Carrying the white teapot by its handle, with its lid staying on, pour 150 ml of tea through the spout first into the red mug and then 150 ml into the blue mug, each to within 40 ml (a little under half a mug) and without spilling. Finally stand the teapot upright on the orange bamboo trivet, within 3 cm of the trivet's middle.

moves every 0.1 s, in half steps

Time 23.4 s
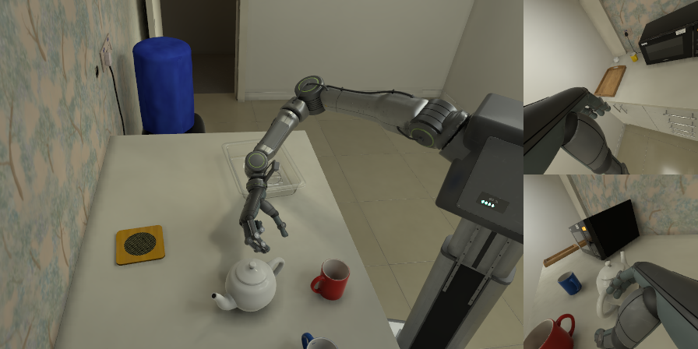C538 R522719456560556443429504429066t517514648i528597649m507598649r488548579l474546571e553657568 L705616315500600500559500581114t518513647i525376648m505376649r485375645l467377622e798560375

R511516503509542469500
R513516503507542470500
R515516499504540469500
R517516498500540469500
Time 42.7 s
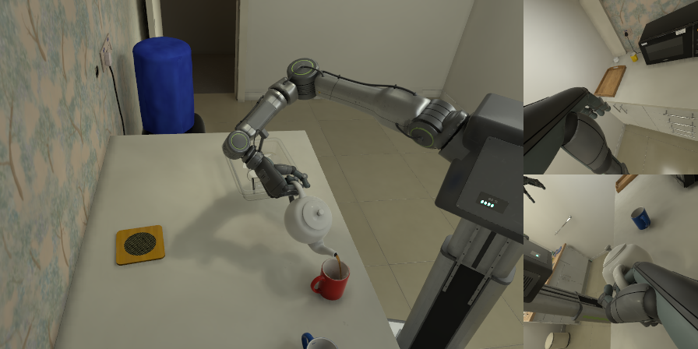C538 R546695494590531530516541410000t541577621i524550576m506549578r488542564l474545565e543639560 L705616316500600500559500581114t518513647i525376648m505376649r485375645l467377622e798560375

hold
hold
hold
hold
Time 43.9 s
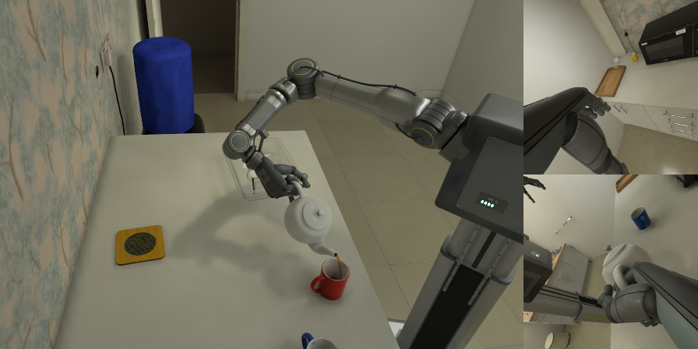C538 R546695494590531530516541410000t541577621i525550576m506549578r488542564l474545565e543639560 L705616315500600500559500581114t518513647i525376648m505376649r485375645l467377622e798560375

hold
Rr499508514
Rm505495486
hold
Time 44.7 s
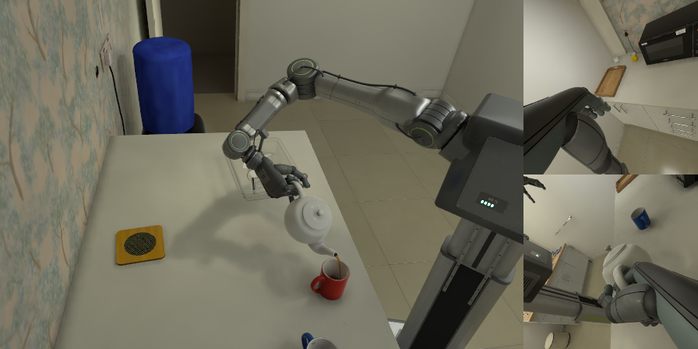C538 R546695494590531530516541410000t541577621i525550576m507549578r489543564l474545565e543639560 L705616315500600500559500581114t518513647i525376648m505376649r485375645l467377622e798560375

hold
hold
hold
hold
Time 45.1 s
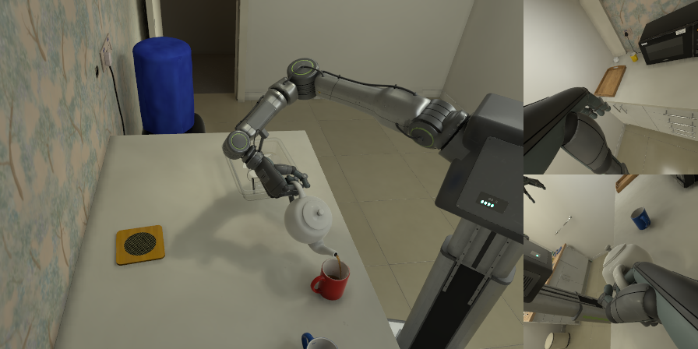C538 R546695494590531530516541410000t541577621i524550576m507549578r489543564l474545565e543639560 L705616315500600500559500581114t518513647i525376648m505376649r485375645l467377622e798560375

Rm503494486
hold
hold
hold
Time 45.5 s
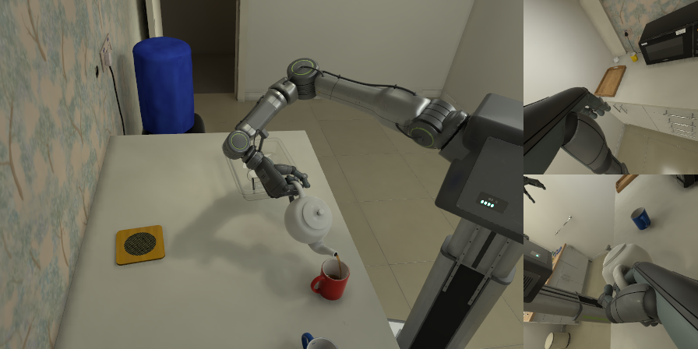C538 R546695494590531530516541410000t541577621i524550576m506549578r489543564l474545565e543639560 L705616315500600500559500581114t518513647i525376648m505376649r485375645l467377622e798560375

Rr498507515
hold
hold
hold
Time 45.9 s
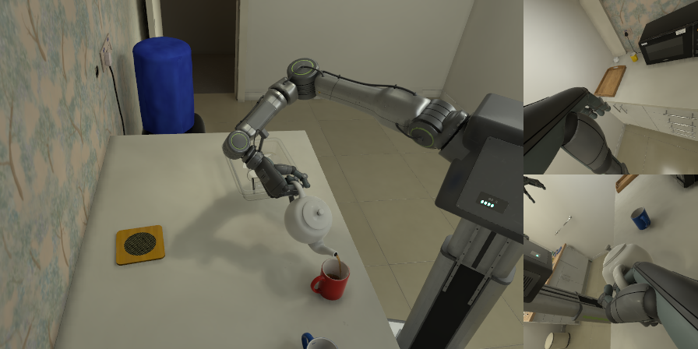C538 R546695494590531530516541410000t541577621i524550576m506549578r489542564l474545565e543639560 L705616315500600500559500581114t518513647i525376648m505376649r485375645l467377622e798560375

hold
hold
hold
hold
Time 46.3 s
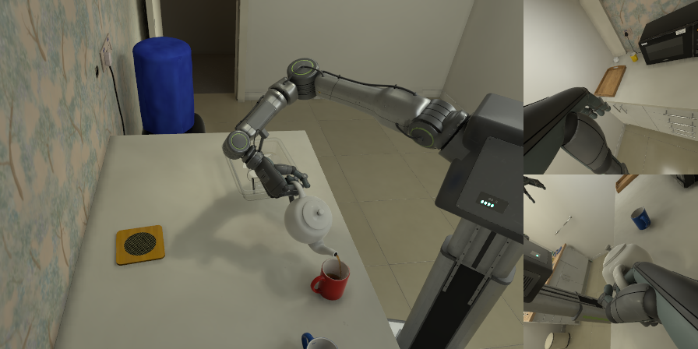C538 R546695494590531530516541410000t541577621i524550576m506549578r489542564l474545565e543639560 L705616315500600500559500581114t518513647i525376648m505376649r485375645l467377622e798560375

hold
Rm504495486
hold
hold
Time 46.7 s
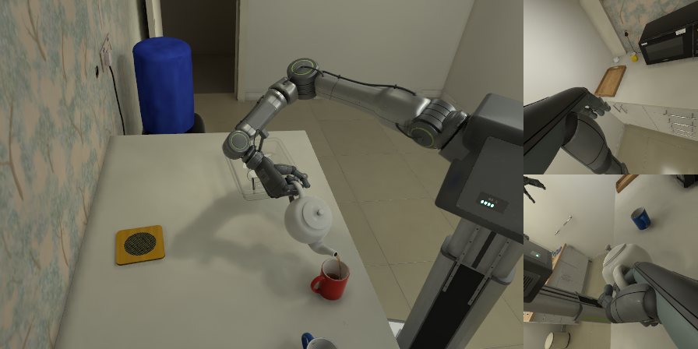C538 R546695494590531530516541410000t541577621i524550576m506549578r489542564l474545565e543639560 L705616315500600500559500581114t518513647i525376648m505376649r485375645l467377622e798560375

hold
hold
hold
hold
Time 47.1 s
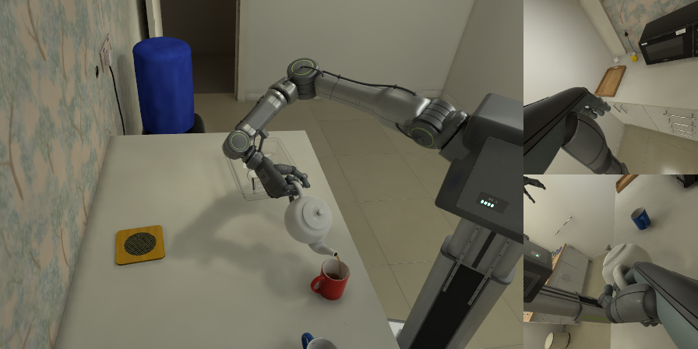C538 R546695494590531530516541410000t541577621i524550576m506549578r489542564l474545565e543639560 L705616315500600500559500581114t518513647i525376648m505376649r485375645l467377622e798560375

hold
hold
Rr497508514
hold
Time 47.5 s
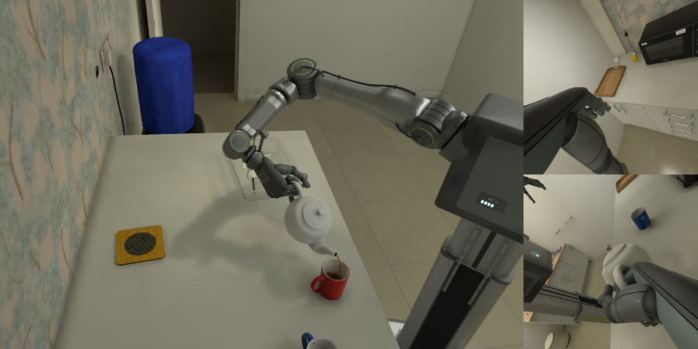C538 R546695494590531530516541410000t541577621i524550576m506549578r488543564l474545565e543639560 L705616315500600500559500581114t518513647i525376648m505376649r485375645l467377622e798560375

hold
Ri500500499
hold
hold
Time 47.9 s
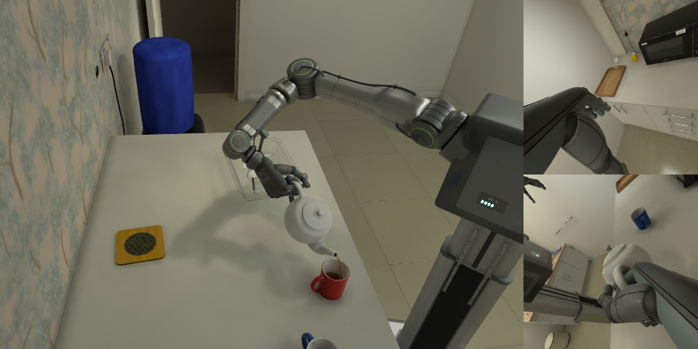C538 R546695494590531530516541410000t541577621i525550576m506549578r488543564l474545565e543639560 L705616315500600500559500581114t518513647i525376648m505376649r485375645l467377622e798560375

Ri500499498m504494486r499507514
hold
Rr499507515
hold
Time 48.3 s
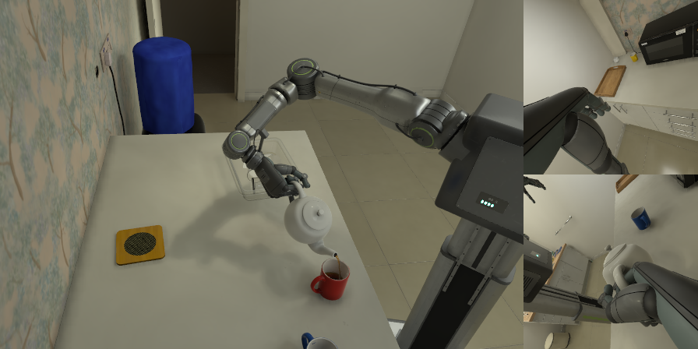C538 R546695494590531530516541410000t541577621i525550576m506549578r489543564l474545565e543639560 L705616315500600500559500581114t518513647i525376648m505376649r485375645l467377622e798560375

hold
hold
hold
Ri499498498r498508514
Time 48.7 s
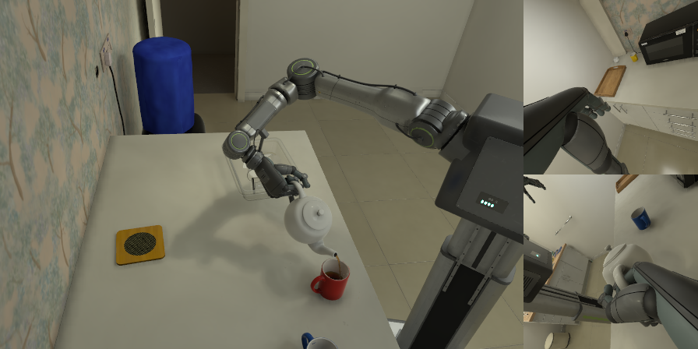C538 R546695494590531530516541410000t541577621i525550576m506549578r489542564l474545565e543639560 L705616315500600500559500581114t518513647i525376648m505376649r485375645l467377622e798560375

hold
hold
R504522512480504492500
R506550521468508485500m504495486
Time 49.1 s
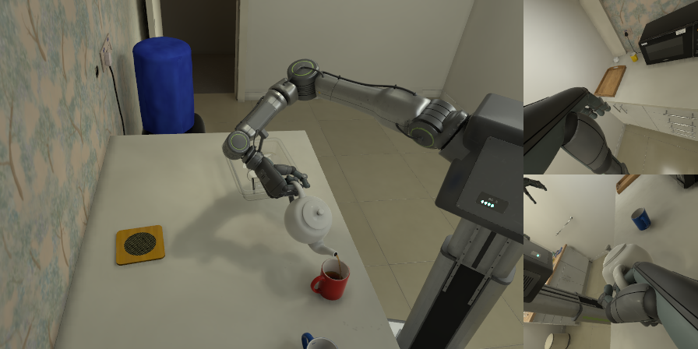C538 R546696495591530529516538409000t541577621i524550576m506549578r489543564l474545565e544640560 L705616315500600500559500581114t518513647i525376648m505376649r485375645l467377622e798560375

R511570530456510480500
R516572532451512478500
R521566528448512477500
R527562522451512478500r498507515
